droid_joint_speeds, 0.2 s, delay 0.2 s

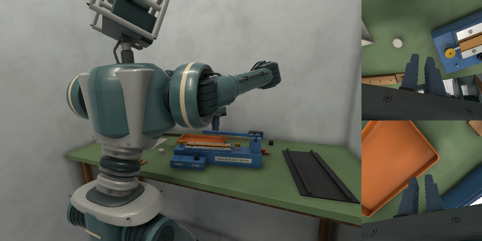R joints 100 32 -106 93 -82 79 84, 491 -133 114, 0 0 -100, -43 -90 0, 12. L joints 109 24 -98 116 -74 83 -116, 348 40 185, 0 0 -100, -43 -90 0, 11. Torso joints 361. Base. Camera -426 -413 391, 86 45 -23, 45 -89 -6

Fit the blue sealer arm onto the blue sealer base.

[-0.01, -0.02, 0.00, -0.04, 0.01, 0.00, -0.02, 0.89, -0.01, 0.01, -0.01, -0.02, 0.00, 0.00, -0.03, 0.90, 0.000, -0.009, 0.002, -0.02]
